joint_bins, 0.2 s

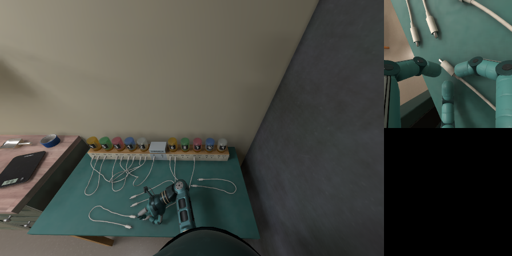R joints -29 2 89 76 -103 87, 217 293 17, -40 43 -81, 55 -59 -59, 22, tips 0 -19 137, 17 10 136, -17 10 136. Torso joints 720. Base. Head 17 43. Camera 109 25 801, 70 22 -68, 30 -96 0

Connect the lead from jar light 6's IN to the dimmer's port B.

128 129 120 127 130 122 38 128 128 128 128 128 128 128 128 128 128 128 128 128 128 128
